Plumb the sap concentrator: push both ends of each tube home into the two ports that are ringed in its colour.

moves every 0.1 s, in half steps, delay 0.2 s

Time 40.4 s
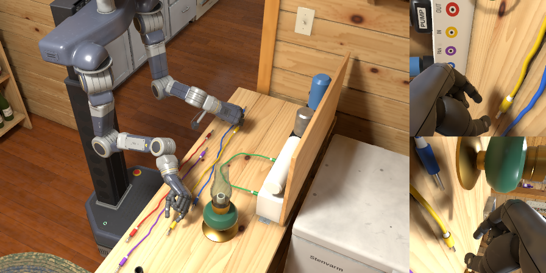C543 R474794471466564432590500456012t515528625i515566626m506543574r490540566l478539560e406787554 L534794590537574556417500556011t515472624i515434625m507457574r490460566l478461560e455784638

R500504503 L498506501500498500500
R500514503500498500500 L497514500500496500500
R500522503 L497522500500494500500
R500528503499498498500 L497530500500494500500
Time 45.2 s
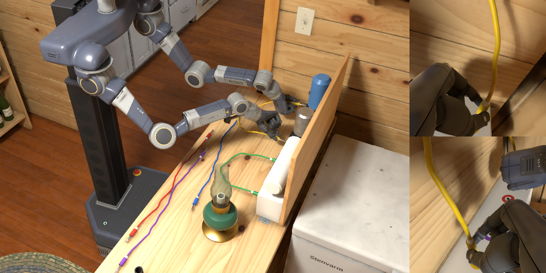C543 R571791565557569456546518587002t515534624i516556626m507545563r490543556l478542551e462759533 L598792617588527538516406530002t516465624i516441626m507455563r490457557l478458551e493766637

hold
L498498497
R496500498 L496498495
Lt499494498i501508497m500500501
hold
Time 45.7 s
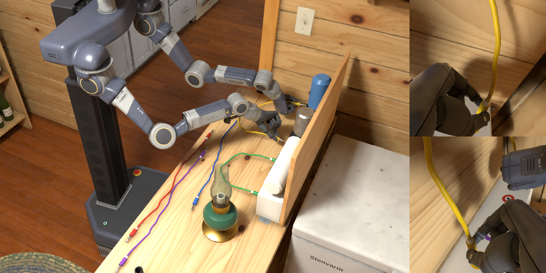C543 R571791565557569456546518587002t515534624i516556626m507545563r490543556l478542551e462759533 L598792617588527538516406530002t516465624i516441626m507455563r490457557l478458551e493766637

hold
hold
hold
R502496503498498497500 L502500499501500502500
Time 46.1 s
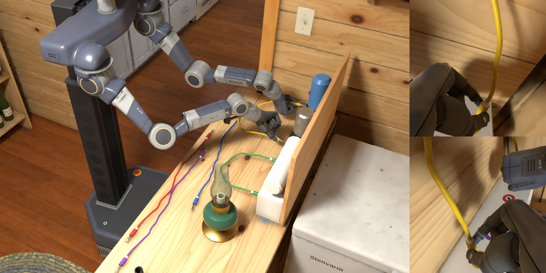C543 R571791565557569456546518587002t515534624i516556626m507545563r490543556l478542551e462759533 L598792617588527538516406530002t515466624i516441625m507455564r490457557l478458551e493766637

R507496502498496494500 L506500498
R512496499 L511500494501500502500
R512498493499500498500 L512498493
R512498493 L511498491
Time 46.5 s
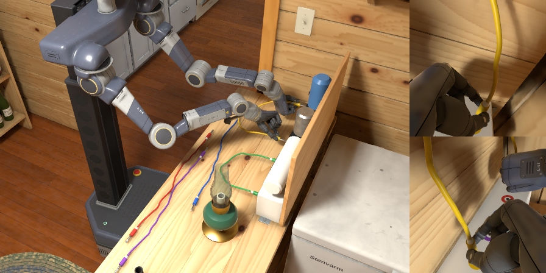C543 R572791565559568456545517587002t515534624i516556626m507545563r490543556l478542551e462759533 L599792616588528539517406530002t515466624i516441625m507455564r490457557l478458551e494765636

R512498493 L511498494499504498500
R512496493500500497500 L506498498496514495500
R512498493499498496500 L502500503495524494500
R511498494498498497500 L502500503495530491500
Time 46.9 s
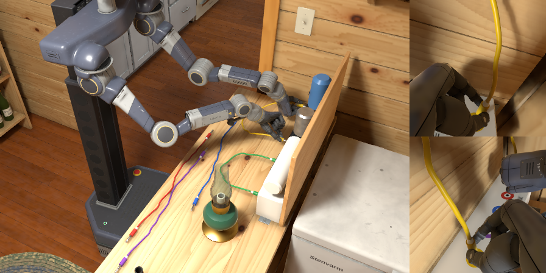C543 R575791564559567456545518587002t515534624i516556626m507545563r490543556l478542551e464757534 L602792615588528538517406530002t515466624i516441625m507455564r490457557l478458551e496762635

R511498494496500495500 L504498502494532489500
R508500494498500494500 L506500501494532489500
R505498496499498496500 L507500499494532489500
R502498496 L507500499494532489500
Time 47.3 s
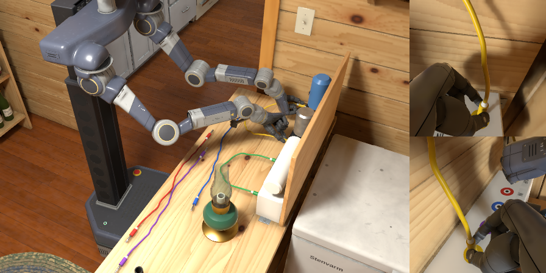C543 R578791562561565455545518587002t515534624i516556626m507545563r490543556l478542551e465756535 L604792614596523517518406530002t515466624i516441625m507455564r490457557l478458551e492768641

L508500501495530491500
L506498501498518494500
Lt501492497i501506498
Lt501491497i501508498
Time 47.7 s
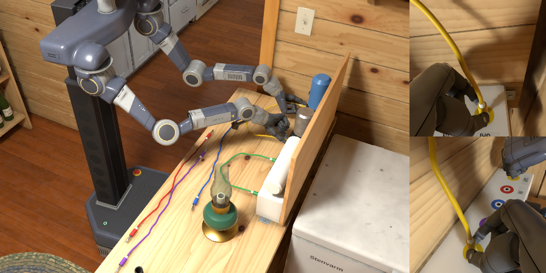C543 R579791561563563455545517588002t515534624i516556626m507545563r490543556l478542551e465756535 L606792613598516493517406530002t515466624i516442625m507455564r490457557l478458551e490771646

Lt501493498i501506498m500500499r500500499
hold
hold
hold
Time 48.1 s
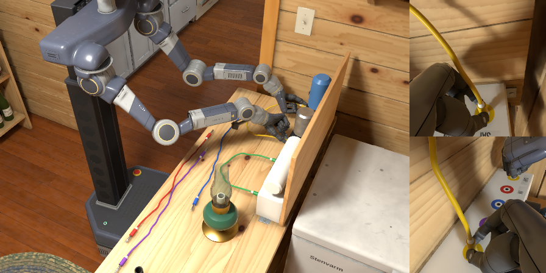C543 R580791561563563455545517588002t515534624i516556626m507545563r490543556l478542551e465756535 L606792613598515491517406529002t515466624i516441625m507455563r490457556l478458551e490771647

Lm499500501
Rt501509497i501491497 Lt500496499i500503499
Rt501500500i500499500 Lt500501500i500501500m501500500
Rt500498500i500501500 Lt500502500i500499500m501500499
Rt500498500i500503500 Lt500503500i500497500
Rt500497500i500504500 Lt500503500i500497500
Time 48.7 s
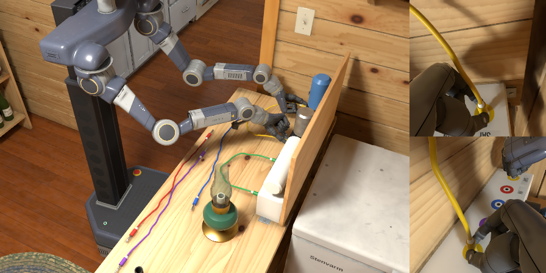C543 R579791561563563455545517588004t515532624i516558626m507545563r490543556l478542551e465756535 L606792613598515491517406529004t515467624i516440625m507455563r490457556l478459551e490771647

Rt500495500i499507499m500500502r500499502l500499501 Lt500502500
Rt500497500m500499505r501497503l500499504 Li499498500m499500502r500501502l500501502
Rt500499500i499503500m500499504r500498506l500499503 Lt500501500m499501507r500500504l500501503
Rt500501500m500499506r500499504l501499505 Lm499501505r500501504l501503504
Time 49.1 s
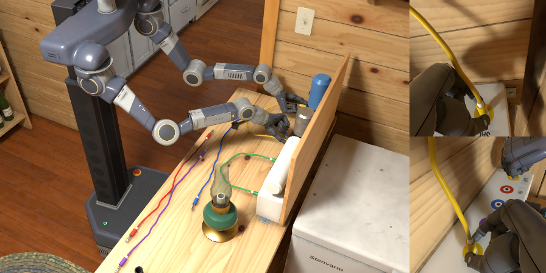C543 R580791561563563455545517588012t515528624i515564625m507544565r490541558l478541553e465756535 L606792613598515491517406529008t515470624i515437625m507455563r490457557l478459552e490771647

Rm500500505r500500503 Li500499500m500502505r500503504l501501505
Rt500501500m500500505r500500502l501499504 Lm500501504r500502504
Rr500500502 Lr500501505l500499503
R496498501496500495500m499500502r500500502 Lm500500502l500500502
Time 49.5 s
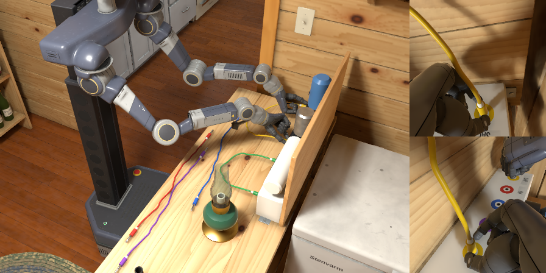C543 R580791561563563455545517588011t515528624i515565626m507543571r490540562l479540557e465756535 L606792613598515491517406529009t515470624i515435625m506458569r490460562l479461557e490771647

R496500501493498488500r500500502l500500501 L499498498500498500500m500500502
R496504498492498483500r500500502 Lm500499502
R494504499491496482500 L497498500500496500500
R490502500491496482500 L494498502
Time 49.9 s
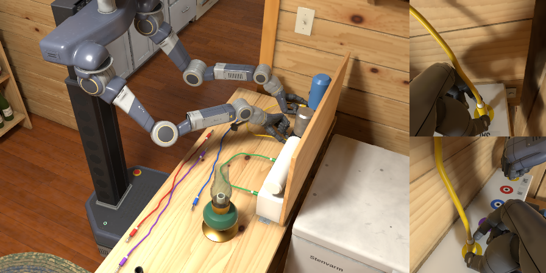C543 R579791561567558454545518587010t515529624i515565626m506543574r490540565l479539559e464758534 L607792613598515491517406530009t515470624i515435625m507458572r490460566l478461559e490771646

R484502502491498482500 L487498506500498500500m500499501
R478504507491498482500 L479498509500496500500
R473504511490496480500 L475498510
R476502511490496480500t500505500i501493500 L477498510500498500500t500496500i500505500
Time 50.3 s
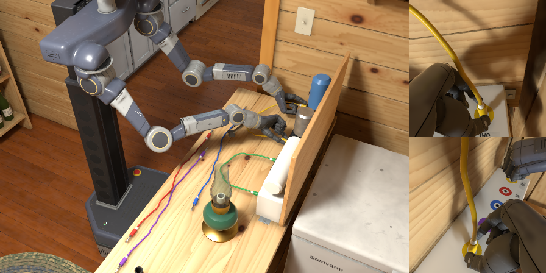C543 R578792562575545452546518587010t515529624i515565626m506543574r490540566l479539560e458764534 L605792614599515494517406530009t515470624i515435625m507457574r490460566l478461559e489771646

R483502508491498482500 L485498507500498500500
R491502505493498488500t500505500i501493500 L492498503500498500500i500506500
R497500500t500505500i501493500 Lt500497500i501506500
R500498497499500498500t500504500i501493500 L502500499t500497501i501506500
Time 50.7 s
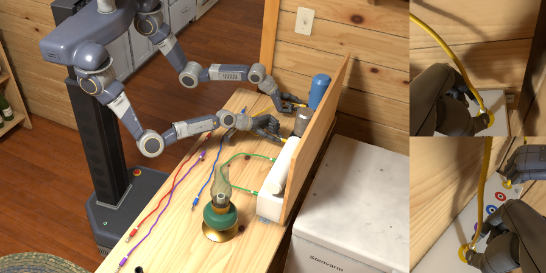C543 R574792564581531451546517587003t515533624i516559626m506543574r490540566l479539560e450771536 L601792616599516495516406530004t515467624i515439626m507456574r490460566l478461559e485774648

R500500497499500498500t500505500i501494499 Li501506500
R502500496t500506498i501490497 L500498497t500496500i501506499
Rt502520493i504477491m500500498r500501498l500500498 L500496497t501493498i501508498
R507498492t504532485i507466482m501500497r500500497l501500497 L505496496t502479492i503521491m500500498r500500498l501500499
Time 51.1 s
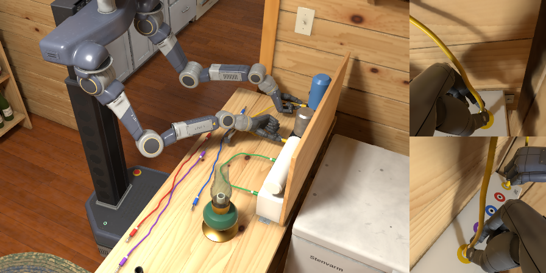C543 R574792564582528451546518587000t515536625i516554626m506543574r490540566l479539560e449772537 L601792616599516496516406530000t515465625i516445626m507456574r490460566l478461559e485774647

R511500489t505536482i508463479m501500497r500500497 L509498493t504468485i506532483m500500497r500500497l501500497
R516500485m500500497r500500497l501501497 L514498492t504464482i506536479m500500497
R525500480m500500497r500500497 L521498491m500500497r500500497l501500497
R533500477t504535482m500500497r500500497l500500498 L527498486i506535479m500500497r500500497
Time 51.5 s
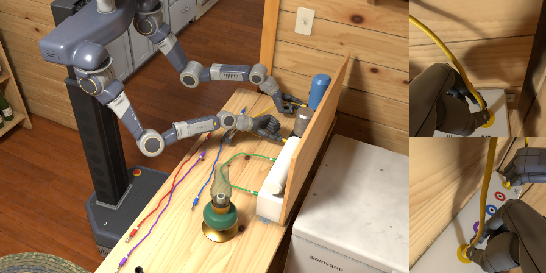C543 R575792564582529451546518587000t515537625i516553626m507543571r490540563l479539557e450771537 L602792615599516496516406530000t516463625i518446626m507456572r490460564l479461557e487773647

R536500474m500500497r500500497l500500498 L530496484m500500497l500499498e519480482
R535502473 L535496483m500500497r500500497l500500498e518482484
Rm500500497r500501497l500501498 L536498482m500500497l500500498e521482491
Lm500500497r500499497l500499498
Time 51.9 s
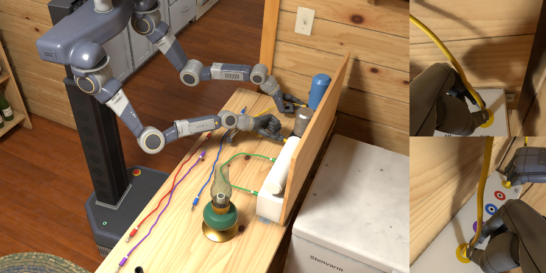C543 R576791564582529451545518587000t516536624i517552626m506543567r490540559l479540554e453769537 L603792615599517497517406530000t515463624i517446626m507456568r490460560l479460554e489771645

L535498483
Rm500501498r500501499l500501499 Lm500499497l500499499
hold
Lr500499499l500499499
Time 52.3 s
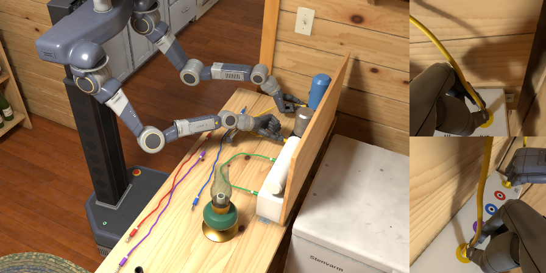C543 R576791564582529451545518587000t516536624i517552626m506544564r490541557l479541552e453769537 L603792615599517497517406530000t516463624i517446626m507456565r490459557l478459552e489770645

R527504476r499501499 L530496484
R516504482 L520496490
R506504488t504532485i507468482m500500501r500501500 L509496495t504468485i506532483m500500501
R498504491t501517493i503485492m500499505r500499504l500500501 L502496499t501483493i502516492m500501505r500500503l501502503
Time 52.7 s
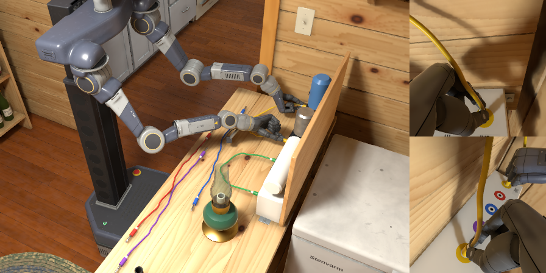C543 R576791564582529451545518587000t516536624i516552626m506545563r490542556l478542551e453769537 L603792615599517497517406530000t516463624i517446626m507455563r490459556l478458551e489771645

R497500492502502503500t500499499i500505499m500501507r500498508l501498505 L499496496502498499500t500502499i499496499m500501509r499499506l501503505
R498496494503502508500t500491500i499512499m500501508l501498507 L498494491501492502500t500508500i499489499m500502506r500501507l500502504
R496486498507504512500t500490501i499512499m500500507 L492492483502486503500t500509500i499488500m500500502l500501503
R494472505512504519500t500492501i498511500m500499504r500500502l500499504 L481488479505480506500t499509500i499489500m500500502r500500502
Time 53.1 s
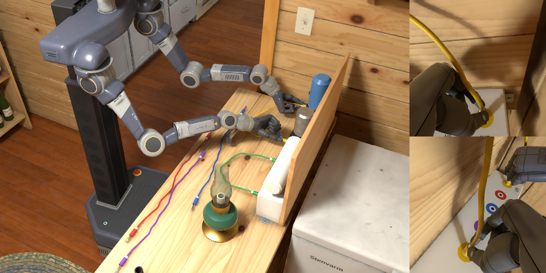C543 R576791563581531451546518587000t515536623i516556625m506545569r490540562l479540555e451771536 L603792615599516498516406530000t516465624i516444625m507456570r490458561l479461555e487773646

R486464511511508517500t500497501i499504501r500500502l500500502 L476482486498476504500t500503500i500497500r500500502l501500502
R475466510509518508500i500499500l500500501 L475476497487476500500
R461470503508530501500t500501500i500498500 L468474508476472496500t500498500m499500502l500500502
R446470487509540498500i500498500 L460472511468466492500
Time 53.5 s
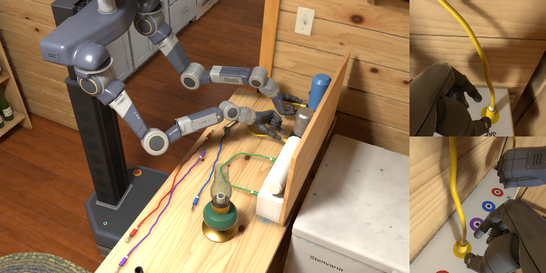C543 R573787564574543449549517586014t515527625i515568626m507544574r490540565l479539560e455767534 L600790612597519513514407533013t515473624i515433625m507457572r490459565l479461558e488771642

R431472468510546497500 L455474507465462492500
R422480449510548497500 L452476507465460492500r500500501
R418488438510546497500 L450480504465460492500
R420494431509544498500 L448486502464460493500
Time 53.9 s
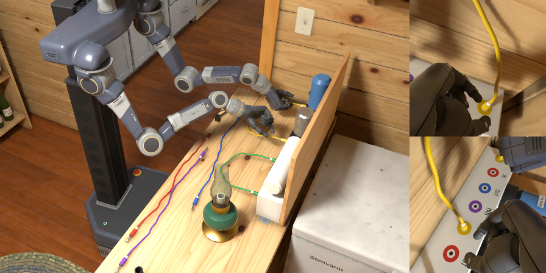C543 R560781559557547432573510568012t515528624i515566626m507544574r490540566l479539560e449773540 L591784615592520534497418557011t515472624i516434625m506457574r490459566l478461559e481776641

R420498428509540498500 L446490502464460493500
R421502425509538498500e452520500 L445494505465460492500
R422504424507538499500 L444496503464460490500
R424506423507536499500 L443498502463458491500
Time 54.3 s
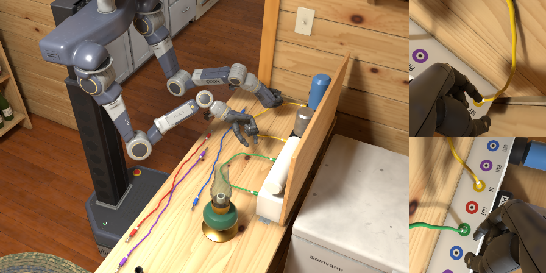C543 R541780543534552422591504542012t515528624i515565626m507544574r490540566l479539560e438780543 L579782616580528554473437573011t515472624i516434625m506457574r490459566l478461559e473780640

R424510423507534499500 L443502502464458493500
R424510423507534499500 L443504502465460492500
R423512425507536499500 L442506505465460492500
R425516427506536498500 L444510506464460493500
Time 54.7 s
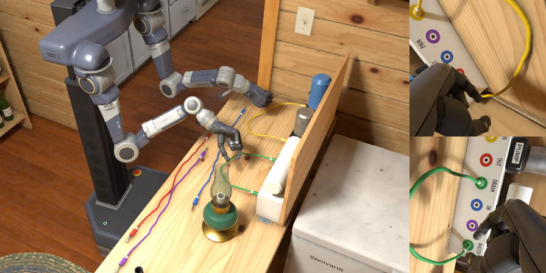C543 R524782525513557419599501516012t515528624i515565626m507544574r490540566l479539560e426784544 L565782617563540567446460574011t515472624i516434625m506457574r490459566l478461559e465782640

R426522426507536499500 L444516506464460493500
R426526426509536498500 L444522506465460492500
R430530433507534499500 L448526505465462492500
R438532444507530499500 L454530506469466494500
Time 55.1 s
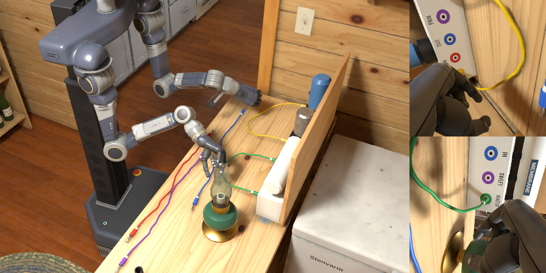C543 R506786509491562422599500489012t515528624i515565626m507544574r490540566l479539560e416786548 L552786619545556570424483562011t515472624i516434625m506457574r490459566l478461559e458785642

R454528457504524499500 L464528506478474495500
R470520475502514499500 L478522505485482497500
R483510488502508499500 L488512501492490499500
R493502495
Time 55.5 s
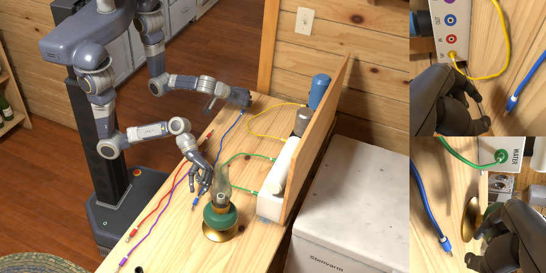C543 R493793497476566429595500468012t515528624i515565626m507544574r490540566l479539560e410787552 L543793620532568566411499545011t515472624i516434625m506457574r490459566l478461559e452786646

hold
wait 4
R500498503 L500500503
hold
R500498503
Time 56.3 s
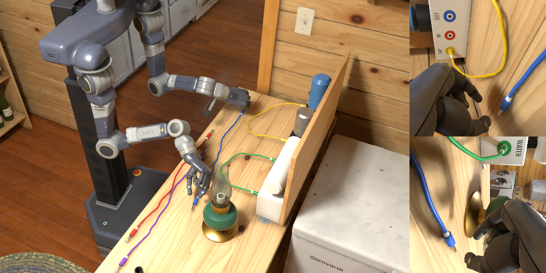C543 R492794496475567430594500466012t515528624i515565626m507544574r490540566l479539560e409787553 L542794620530569565409500542011t515472624i516434625m506457574r490459566l478461559e451786647

hold
hold
R498506501 L498506501
R498514501 L498514501
R497522502 L498522501499502498500
